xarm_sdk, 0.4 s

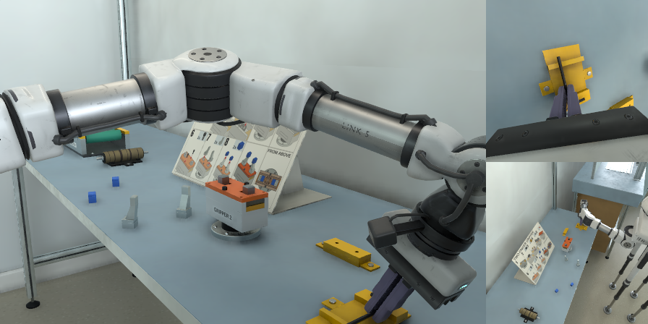R 705 -263 821, -12 43 -89, -1 90 44, 4. Base. Camera 263 -594 1141, 55 80 -24, 82 -57 0
arm.set_servo_cartesian([705.1, -263.2, 821.1, 154.0, -5.7, -176.5])
arm.set_gripper_position(34)
base.move(0.0, 0.0, 0.0)

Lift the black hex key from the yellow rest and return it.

arm.set_servo_cartesian([705.0, -263.0, 821.4, 154.0, -5.7, -176.5])
arm.set_gripper_position(150)
